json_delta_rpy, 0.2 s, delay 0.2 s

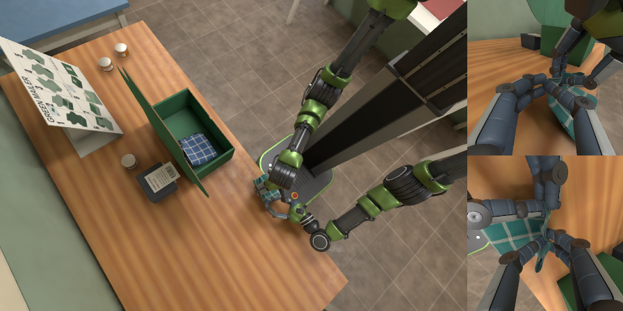R 499 -41 49, 37 -8 -93, 90 -19 38, 0, tips 0 -5 147, 12 6 148, -12 6 148. L 506 17 59, 55 -82 -17, -83 -56 0, 0, tips 0 5 143, 12 -6 145, -12 -5 145. Base. Camera 765 -51 934, -28 -19 -94, -79 60 12

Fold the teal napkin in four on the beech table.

{"right": {"position": {"x": 7.4, "y": 0.0, "z": 5.0}, "rotation": {"roll": -0.1, "pitch": -0.3, "yaw": 0.0}}, "left": {"position": {"x": 7.8, "y": -0.1, "z": 5.7}}}
